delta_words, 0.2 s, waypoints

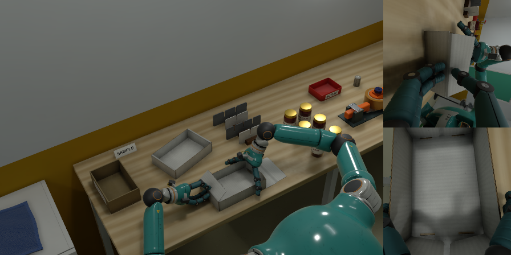R 117 1426 1312, -41 87 -25, -49 2 87, 126, tips 0 -102 125, 12 102 129, -12 104 128. L -27 1385 1224, 80 41 45, 35 -91 20, 11, tips 0 17 146, 12 -12 147, -12 -12 146. Camera 1444, -4 65 76, 100 6 0

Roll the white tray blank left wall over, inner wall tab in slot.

R down 14 near 1 tipaway 0t500506505i500500500m500497502 L right 2 down 26 away 2 tipnear 3 tipleft 4 close 8t500493498i500500500m500500500
